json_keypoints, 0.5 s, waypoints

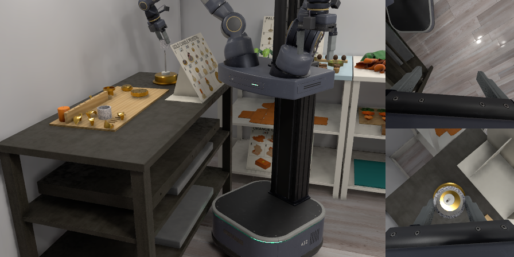R 149 -642 231, -41 3 -91, 6 100 1, 57. L 311 439 328, 0 0 -100, 9 100 0, 110. Base. Camera 1411 1241 581, -57 -74 -35, -79 61 -3
{"right": {"points": [198.6, -645.6, 340.0, 146.6, -679.9, 230.5, 151.5, -603.2, 231.0]}, "left": {"points": [311.3, 438.8, 448.4, 316.7, 503.4, 328.3, 304.8, 373.9, 328.5]}, "base": [0.0, 0.0, 0.000]}

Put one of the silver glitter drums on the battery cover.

{"right": {"points": [199.9, -652.7, 254.1, 148.4, -682.8, 144.6, 153.3, -614.9, 144.7]}, "left": {"points": [311.3, 439.0, 448.4, 316.7, 503.5, 328.3, 304.8, 374.1, 328.6]}}
